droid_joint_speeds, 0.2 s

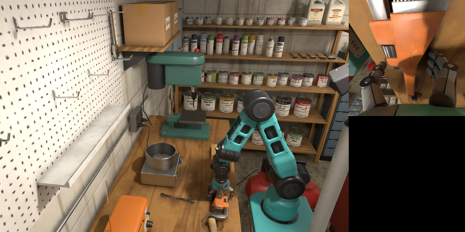R joints -6 21 145 12 19 3, 285 -36 22, -7 -21 -98, 100 -2 -7, 83, tips 0 -50 122, 19 49 123, 0 48 123, -19 48 123. Camera 374 890 892, 13 -89 -44, -99 -14 0

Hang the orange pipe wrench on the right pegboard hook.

[-0.01, 0.02, -0.05, 0.00, 0.07, 0.04, 0.29, 0.000, 0.018, 0.000, 0.000, -0.019, 0.000, 0.000, -0.017, 0.000, 0.000, -0.016, 0.000]
